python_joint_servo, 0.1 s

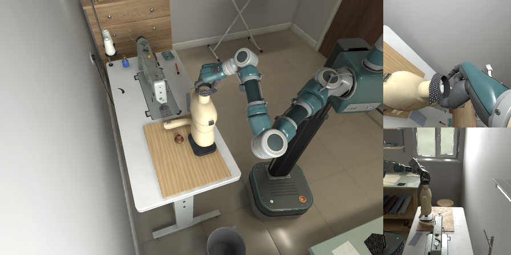R joints 71 45 78 130 -48 -92 -87, -50 -614 417, -40 -23 -89, 15 -97 18, 38, tips 13 8 124, 15 78 125, 6 45 63, -10 43 56, -22 42 51. Torso joints 757. Base. Camera 729 -730 1102, -63 5 -78, 7 100 1
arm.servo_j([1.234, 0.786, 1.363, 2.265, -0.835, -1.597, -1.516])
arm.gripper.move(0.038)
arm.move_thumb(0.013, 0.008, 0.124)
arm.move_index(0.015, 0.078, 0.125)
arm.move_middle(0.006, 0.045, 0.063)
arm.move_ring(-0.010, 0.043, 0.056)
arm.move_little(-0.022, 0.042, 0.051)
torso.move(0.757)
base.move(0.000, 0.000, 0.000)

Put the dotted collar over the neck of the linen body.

arm.servo_j([1.242, 0.785, 1.396, 2.263, -0.820, -1.577, -1.507])
arm.gripper.move(0.023)
arm.move_thumb(0.013, 0.020, 0.124)
arm.move_index(0.016, 0.067, 0.124)
arm.move_ring(-0.011, 0.042, 0.056)
